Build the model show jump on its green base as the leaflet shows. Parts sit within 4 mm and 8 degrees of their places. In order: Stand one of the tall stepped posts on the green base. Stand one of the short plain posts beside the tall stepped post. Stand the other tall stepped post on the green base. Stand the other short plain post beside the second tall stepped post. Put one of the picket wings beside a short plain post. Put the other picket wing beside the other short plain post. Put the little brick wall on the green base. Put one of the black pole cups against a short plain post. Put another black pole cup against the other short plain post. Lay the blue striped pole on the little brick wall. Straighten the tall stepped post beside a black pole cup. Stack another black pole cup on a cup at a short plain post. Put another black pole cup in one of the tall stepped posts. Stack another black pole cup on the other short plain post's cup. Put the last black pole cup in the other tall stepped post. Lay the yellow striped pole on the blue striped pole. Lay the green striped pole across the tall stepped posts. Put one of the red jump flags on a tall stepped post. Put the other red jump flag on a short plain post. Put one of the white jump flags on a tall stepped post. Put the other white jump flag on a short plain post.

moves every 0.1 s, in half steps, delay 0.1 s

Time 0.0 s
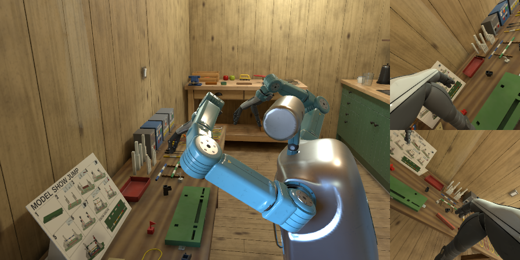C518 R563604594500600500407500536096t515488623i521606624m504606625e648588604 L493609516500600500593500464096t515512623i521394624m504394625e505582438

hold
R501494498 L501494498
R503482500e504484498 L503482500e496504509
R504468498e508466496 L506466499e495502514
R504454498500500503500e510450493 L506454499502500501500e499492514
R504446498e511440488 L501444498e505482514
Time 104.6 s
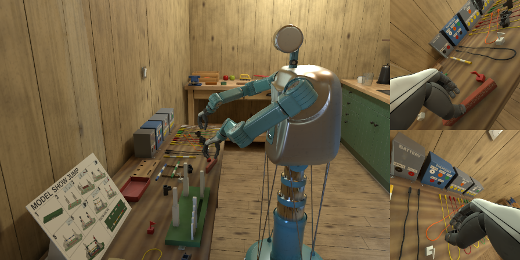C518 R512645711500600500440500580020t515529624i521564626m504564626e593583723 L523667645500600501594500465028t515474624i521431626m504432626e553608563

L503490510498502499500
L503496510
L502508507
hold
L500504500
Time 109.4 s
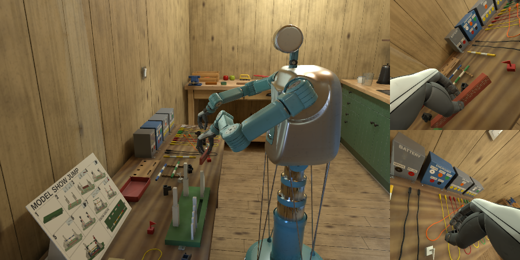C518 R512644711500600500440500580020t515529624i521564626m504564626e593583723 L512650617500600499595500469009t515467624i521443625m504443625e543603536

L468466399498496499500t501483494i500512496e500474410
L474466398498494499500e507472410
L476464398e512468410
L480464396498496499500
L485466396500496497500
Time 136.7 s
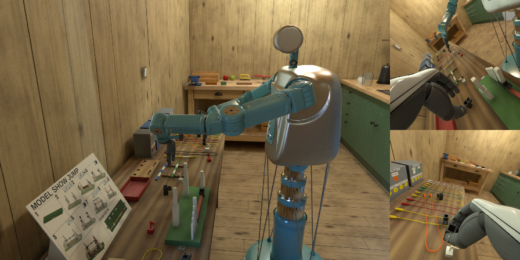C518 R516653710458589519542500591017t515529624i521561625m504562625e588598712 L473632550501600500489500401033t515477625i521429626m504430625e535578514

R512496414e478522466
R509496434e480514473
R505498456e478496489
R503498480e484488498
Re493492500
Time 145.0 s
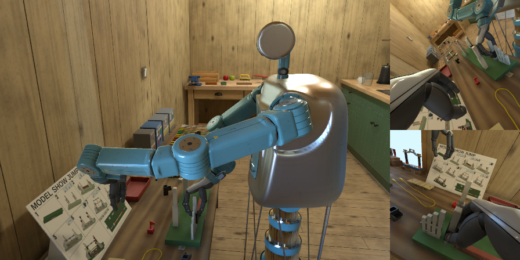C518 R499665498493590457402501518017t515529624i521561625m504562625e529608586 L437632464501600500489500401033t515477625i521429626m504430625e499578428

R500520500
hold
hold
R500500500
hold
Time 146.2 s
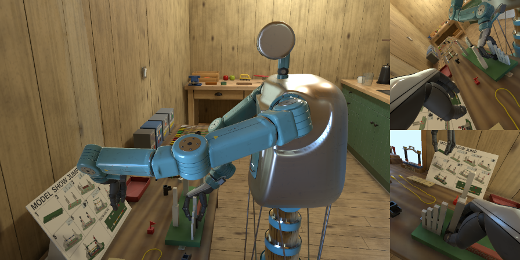C518 R499670498493590457402501518021t516527624i521562625m504563625e530610585 L437632464501600500489500401033t515477625i521429626m504430625e499578428

Rt500495500i500508500m500507500
Rt500497500
hold
hold
hold
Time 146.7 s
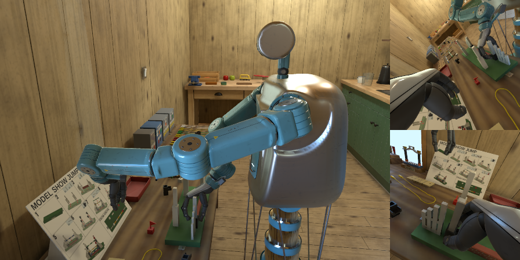C518 R499670498493590457402501518034t516522624i521571625m504571625e530610585 L437632464501600500489500401033t515477625i521429626m504430625e499578428

hold
R500498500
R500496500
R501486506
R500474513502500501500
R502458521506492499500e483470527
R502446531508484499500e475452541
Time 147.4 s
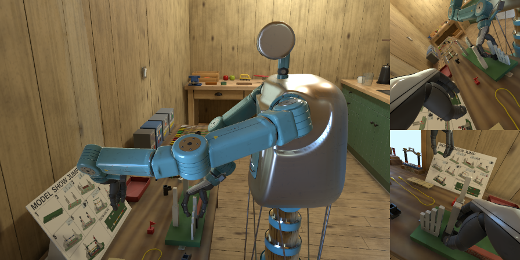C518 R499666499493590457402501517034t516522624i521571625m504571625e530609587 L437632464501600500489500401033t515477625i521429626m504430625e499578428

R503440552513474500500e476436562
R504444572516468499500e486426579
R504446582516466499500e496420586
R504448585516464499500e506416586
R505450584516464502500e515416584
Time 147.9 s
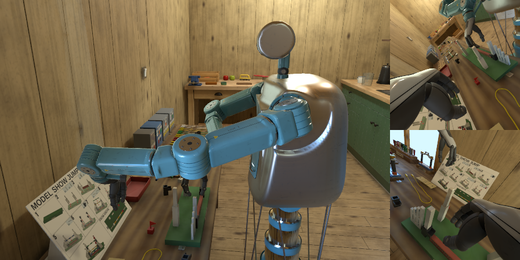C518 R501651516503595468400500492034t516522624i521571625m504571625e525592603 L437632464501600500489500401033t515477625i521429626m504430625e499578428

R505450584518466503500e523414579
R507452585516466505500e534414575
R507450585515464504500
R507450585515464504500
R507452585515466506500
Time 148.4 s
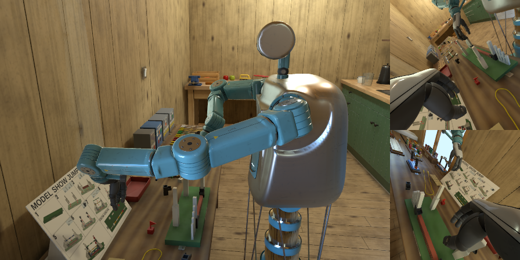C518 R502638540507598484408500460034t516522624i521571625m504571625e533570624 L437632464501600500489500401033t515477625i521429626m504430625e499578428

R507454588516466509500
R507458588514466508500
R507474585514466508500
R506492579511468508500e573492532
R504512555508478506500e552514524
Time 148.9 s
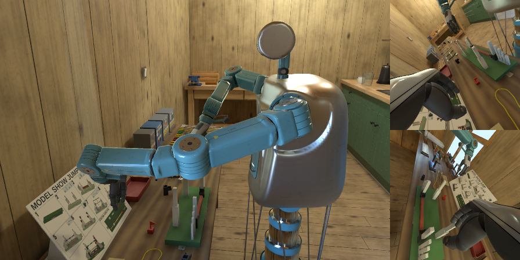C518 R504628563502600498424500434034t516522624i521571625m504571625e552554638 L437632464501600500489500401033t515477625i521429626m504430625e499578428

R503526527505490504500e520518510
R501522508e502512501
R499508502e500506500
hold
hold
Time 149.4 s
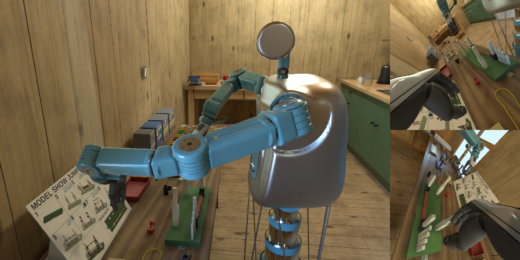C518 R504632568500600500429500429034t516522624i521571625m504571625e559557641 L437632464500600500489500401033t515477624i521429626m504430625e499578428

B500499500
B501496500
B503489500
B505480500
B506472500
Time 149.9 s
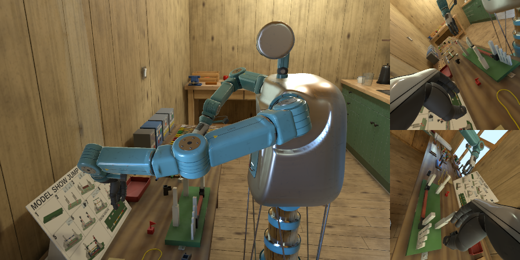C518 R504632571500600501429500429034t516522624i521571625m504571625e559557643 L437632467500600500489500401033t515477625i521429626m504430625e499578430

B508465499
B510458499
B511452500
B512447500
B514442499
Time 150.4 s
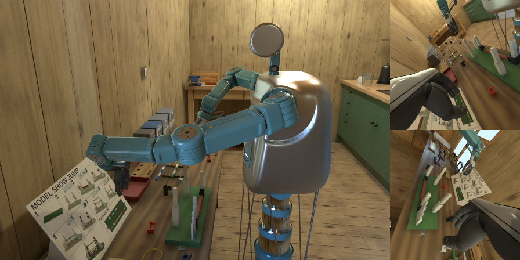C518 R502632594500600501429500429034t516522624i521571625m504571625e557557664 L435632490501600500489500401033t515477625i521429626m504430625e497578451

B515438499
B515435499
B516433499
B516432499
B516432499
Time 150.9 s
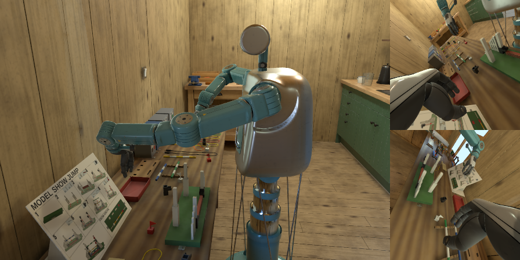C518 R499632631500600500429500430034t516522624i521571625m504571625e554557699 L431632526500600500488500401033t515477625i521429626m504430625e493578486

B516433500
B515434500
B515437499
B514441499
B513445499
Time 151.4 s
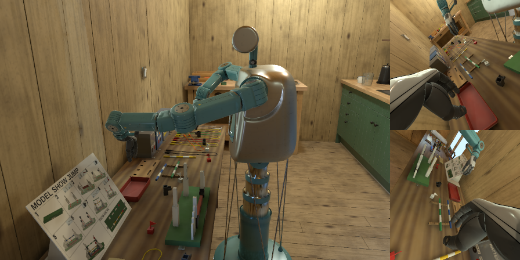C518 R496632668500600500429500430034t516522624i521571625m504571625e551557737 L428632564500600500488500401033t515477624i521429626m504430625e490578524

B512450499
B510456500
B508463500
B507470500
B506478499
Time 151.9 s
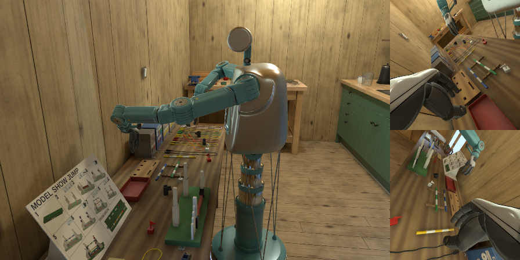C518 R494632693500600500429500430034t516522624i521571625m504571625e549557764 L426632589501600500488500401033t515477624i521429626m504430625e488578551

B504486500
B501494500
hold
hold
hold
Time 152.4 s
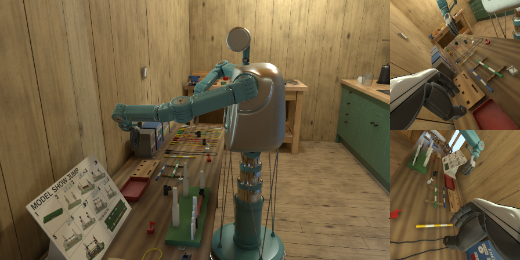C518 R494632698500600500429500430034t516522624i521571625m504571625e549557771 L425632594500600500488500401033t515477624i521429626m504430625e487578558

hold
hold
hold
hold
R500506500e503518502 L500508500e499514502
R500520500e508544506 L500520500e500536503
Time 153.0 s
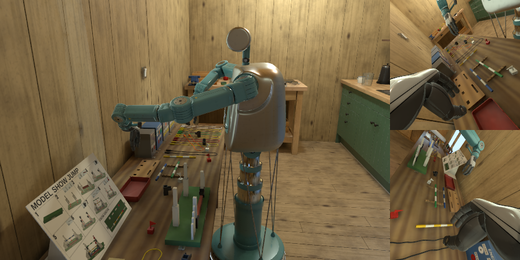C518 R493632698500600500429500430034t516522624i521571625m504571625e549557771 L425632594501600500488500401033t515477625i521429626m504430625e487578558

R500536500e510566507 L500536500e499556502
R499546502e508576506 L499548502e499566502
R499550502e506574505 L499552502e497566500
R500546500e505564504 L500546500e497560498
R501538498e502554504 L500538500e496552495
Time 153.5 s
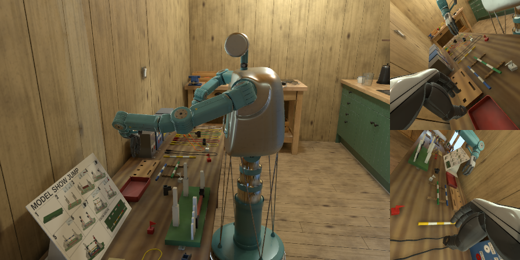C518 R493641698500600501429500430034t516522624i521571625m504571625e551573772 L425642594501600500488500401033t515477625i521429626m504430625e487591558

R500534500e500550503 L500534500e498550493
R500536500e500550503 L500536500e496552495
R500536500e500550503 L500536500501500498500e496552495
R500538500e500554503 L500538500e496554495
R500538500e500556503 L500538500e498558493
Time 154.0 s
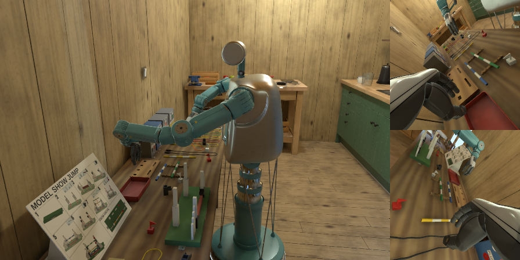C518 R493651698500600501429500430034t516522624i521571625m504571625e551587773 L425652594501600500488500401033t515477625i521429626m504430625e487605557

R500540500e500558503 L500540500e498560493
R500538500e502560504 L500538500e498562493
R500530500e502558504 L500528500e498562493
Re506540502 L500512500499500502500e500542497
L500502500
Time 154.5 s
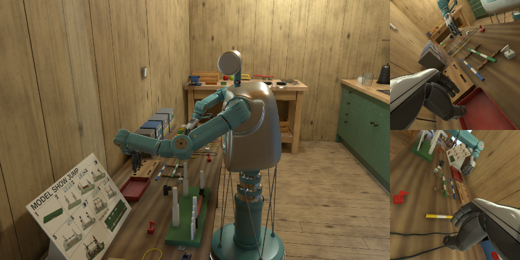C518 R493661698500600500429500430034t516522624i521571625m504571625e552602774 L425662594501600500488501401033t515477624i521429626m504430625e486622555

hold
hold
R500504500 L500504500
Lt500498500i500502500m500501500
L504500505500506500500t500496500
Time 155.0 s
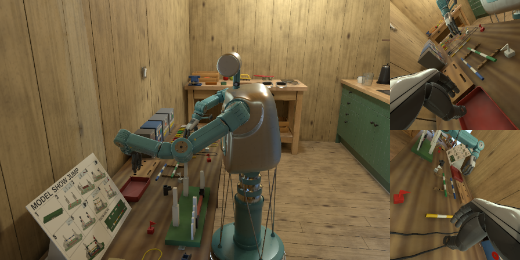C518 R493662698500600500429500430034t516522624i521571625m504571625e552604774 L425662594500600500488500401033t515477624i521429626m504430625e486623555

L510500513500516500500t501491498i500506498m500503499
L520502527500532500500t500497500i500503500m500501500
L529502539500548500500t501493499i500506499m500503500
L536500549501560498500t500503501i500499501m500501501
L542500554501568498500m500501500
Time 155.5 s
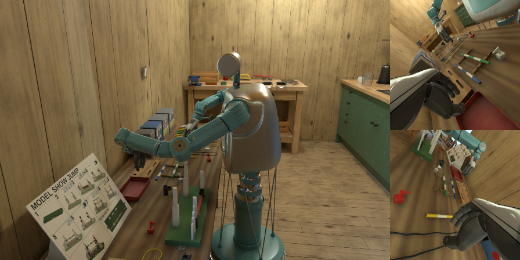C518 R494662698500600501429500430034t516522624i521571625m504571625e552604774 L429662599500600500466500406023t515471624i521435625m504432625e484623559

L544500558500570500500e479480544
L544502558500572500500e477470541
L543502557500572500500e478466543
L544506558500572500500e481470548
L543512557500572500500e485470554
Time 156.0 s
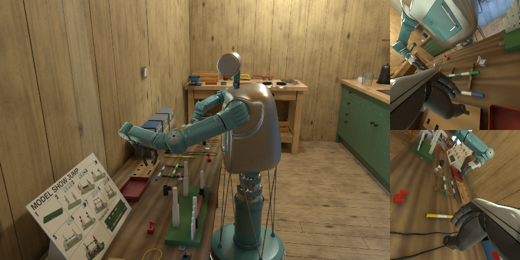C518 R493662698500600501429500430034t516522624i521571625m504571625e552604774 L440663614500600500416500445026t515474625i521433626m504433625e478617571

L541520555501570498500e486472559
L537528547501566498500e490478560
L530536537500560500500e497484558
L519538524500546500500e503494547
L510536513500526500500
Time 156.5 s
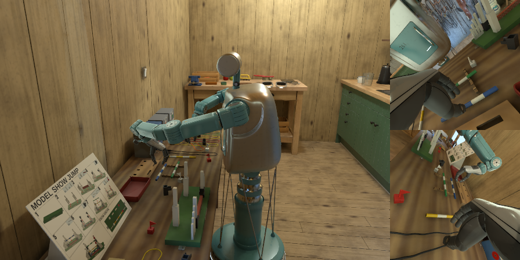C518 R493662698500600501429500430034t516522624i521571625m504571625e552604774 L450669628500600500400500504026t515474625i521433626m504433625e476611586

L504526505
hold
L500502500500500500500
hold
Lt500499500i500501500
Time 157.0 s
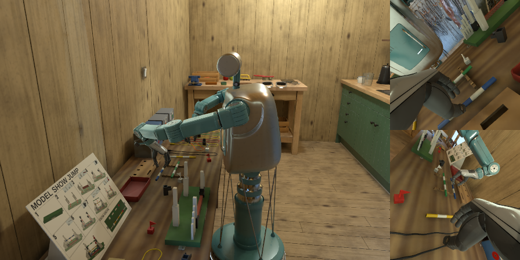C518 R493662698500600500429500430034t516522624i521571625m504571625e552604774 L452674629500600500401500516026t515474625i521433626m504433625e476612590

L500510497t500497499i500503499
L498524496t500493499i500505499m500502500
L498534496t500499500i500501500
L498534499
L500524500
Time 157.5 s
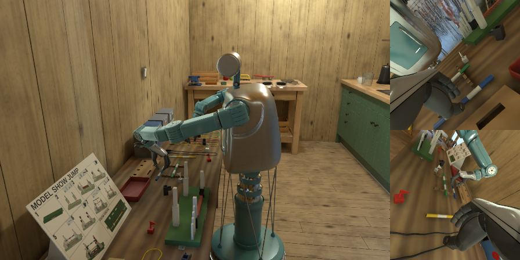C518 R493662698500600500429500430034t516522624i521571625m504571625e552604774 L452678629501600500401501516019t515469624i521437625m504434625e477614592

Li500499500
L500502500
hold
hold
L500504500
L500508500
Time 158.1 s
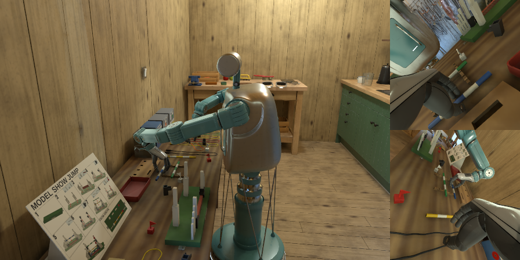C518 R493662698500600500429500430034t516522624i521571625m504571625e552604774 L452681629500600500401500516022t515472624i521435625m504435625e478615593

L500510500
L500500500
hold
hold
hold
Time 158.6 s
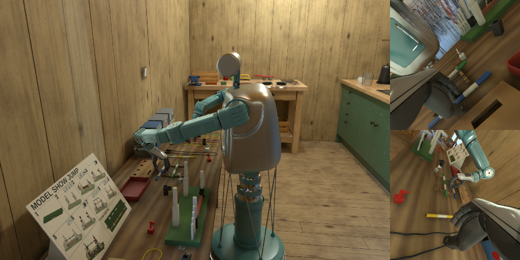C518 R493662698500600500429500430034t516522624i521571625m504571625e552604774 L451682629500600500401500516022t515472624i521435625m504435625e478615593

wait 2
Lt500495500i500505500m500505500
hold
Lt500495500i500505500m500505500
Lt500495500i500505500m500505500
Lt500495500i500505500m500505500
Lt500495500i500505500m500505500
